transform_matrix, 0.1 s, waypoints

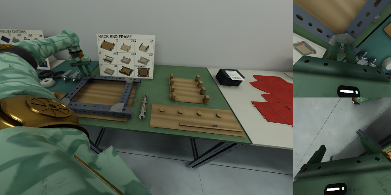R 341 -457 208, 0 -1 -100, 0 100 -1, 110. L 337 749 75, 0 0 -100, -86 52 0, 23. Base. Head 42 46. Camera 181 55 444, 51 47 -72, 67 -74 0
right matrix: -1.000 -0.003 0.001 0.341 -0.003 1.000 -0.008 -0.457 -0.001 -0.008 -1.000 0.208; gripper: 0.110
left matrix: -0.518 -0.856 0.004 0.337 -0.856 0.518 0.002 0.749 -0.004 -0.002 -1.000 0.075; gripper: 0.023
base: 0.000 0.000 0.000
head: 0.739 0.800

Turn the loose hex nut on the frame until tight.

right matrix: -1.000 -0.002 0.000 0.341 -0.002 1.000 -0.001 -0.458 0.000 -0.001 -1.000 0.207
left matrix: -0.037 -0.999 0.005 0.337 -0.999 0.037 0.002 0.749 -0.002 -0.005 -1.000 0.076
head: 0.737 0.799
